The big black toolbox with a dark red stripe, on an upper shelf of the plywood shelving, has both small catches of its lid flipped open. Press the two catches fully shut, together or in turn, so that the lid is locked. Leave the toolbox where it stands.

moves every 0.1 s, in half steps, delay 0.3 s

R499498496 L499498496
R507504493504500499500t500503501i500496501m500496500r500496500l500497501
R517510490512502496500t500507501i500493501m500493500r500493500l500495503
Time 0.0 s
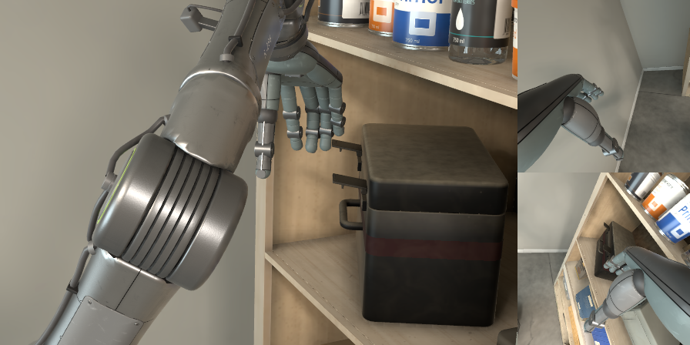C517 R506576510500600500539500592114t518487647i525624648m505625649r485625645l467623622e479561413 L270576602500600500461500408114t518513647i525376648m505375649r485375645l467377622e230578524

R529520490521502493500t500510501i500491500m500490500r500490500l500493504
R540524495531502492500t500510500i500491500m500490500r500490500
R545526506535502489500t500510500i500491500m500490500r500490500l501494503
R547524522535500491500t500510500i500490500m500490500r500490500l500494502
R547522534531500492500t500503500i500499500m500499500r500495500l500494502
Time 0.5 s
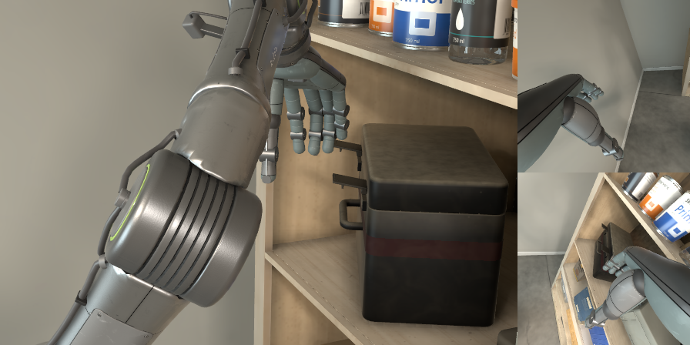C517 R508577510502600505540495592104t518495648i525616650m505617649r485618645l466618625e484566410 L269576603500600500461500408114t518513647i525376648m505375649r485375645l467377622e230578524

R545520549529498492500t500515500i500493500m500496500r500495500l500494502
R548520573529494492500t500501500i500498500r500498500
R553522596530492494500t500501500i500497500m500495500r500498500
R550522611531488494500t500510499i500494500m500496500e589586583
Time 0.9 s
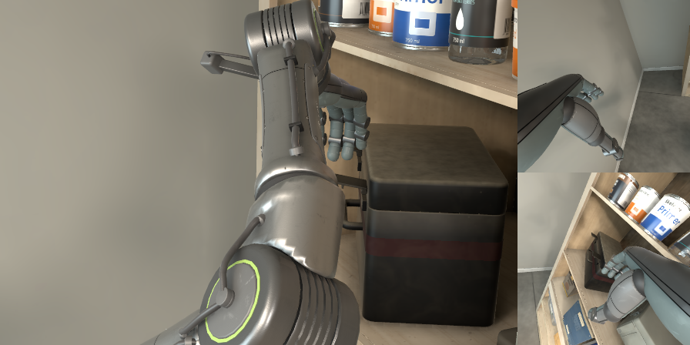C517 R516581513507597524540475588082t518506648i525606649m505606649r485605645l467609629e504585407 L270576602500600500461500408114t518513647i525376648m505375649r485375645l467377622e230578524

R547520615532488496500t500499500i500499500m500499500e585592596
R537514618536488495500i500501500e589608616
R534510625538490495500t500493500e579608627
R529506619533496494500
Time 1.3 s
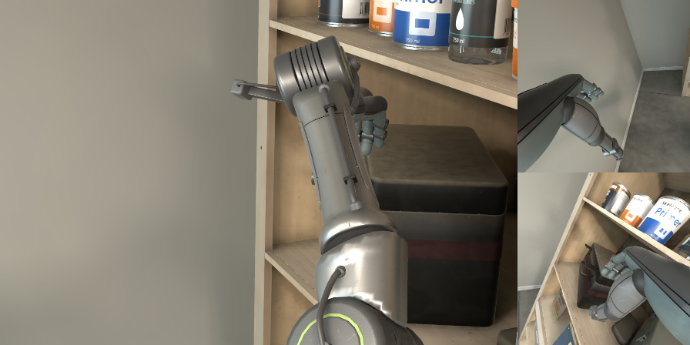C517 R524584528508591540535459584071t518513648i525601650m505602649r485603645l467605630e521600418 L270576603500600500461500408114t518513647i525376648m505375649r485375645l467377622e230578524

R522502608528502494500
R514498597520510495500
R508496592514516496500
R504494592509520495500
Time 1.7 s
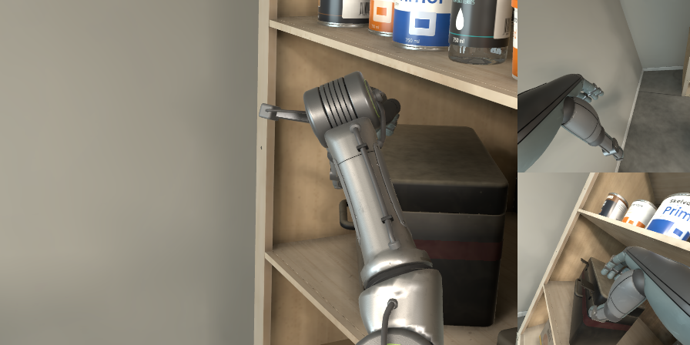C517 R531586548507581558529443577075t518509648i525602650m505602649r485603645l467605630e535618438 L270576602500600500461500408114t518513647i525376648m505375649r485375645l467377622e230578524

R498494595507524495500
R492494598505528493500
R487496600503530494500
R481498601501532494500
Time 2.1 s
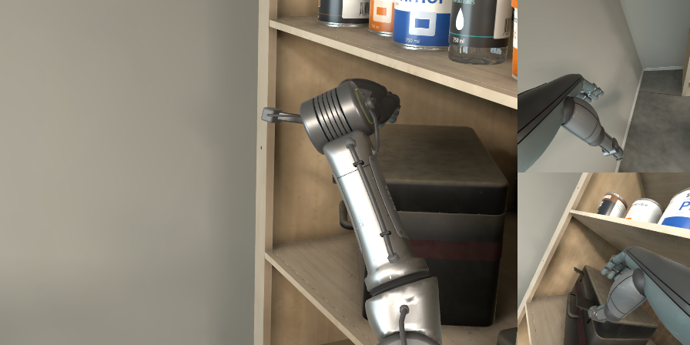C517 R533586565513575565533435569075t518509648i525602650m505602649r485603645l467605630e540630465 L270576602500600500461500408114t518513647i525376648m505375649r485375645l467377622e230578524

R475500604501532496500
R475504608501532496500
R478508610501534496500
R486510613501536496500
